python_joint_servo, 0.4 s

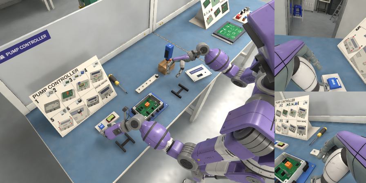R joints 30 27 0 110 63 -72 23, 483 -148 161, -6 70 -71, 100 9 0, 40, tips 15 19 124, 21 74 125, 4 74 125, -12 75 122. L joints 40 12 -3 80 -27 -57 107, 630 340 60, 70 -9 -71, -15 -99 -2, 21, tips 15 -22 125, 15 -72 125, 7 -44 74, -10 -40 67. Torso joints 476. Base. Camera 214 596 1006, 35 -48 -80, -82 -57 -2
right.servo_j([0.532, 0.474, 0.007, 1.916, 1.100, -1.259, 0.408])
right.gripper.move(0.040)
right.move_thumb(0.015, 0.019, 0.124)
right.move_index(0.021, 0.074, 0.125)
right.move_middle(0.004, 0.074, 0.125)
right.move_ring(-0.012, 0.075, 0.122)
left.servo_j([0.695, 0.208, -0.053, 1.399, -0.470, -0.993, 1.863])
left.gripper.move(0.021)
left.move_thumb(0.015, -0.022, 0.125)
left.move_index(0.015, -0.072, 0.125)
left.move_middle(0.007, -0.044, 0.074)
left.move_ring(-0.010, -0.040, 0.067)
torso.move(0.476)
base.move(0.000, 0.000, 0.000)

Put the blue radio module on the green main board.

right.move_index(0.021, 0.075, 0.125)
left.servo_j([0.695, 0.204, -0.056, 1.375, -0.484, -0.977, 1.883])
left.move_thumb(0.014, -0.022, 0.125)
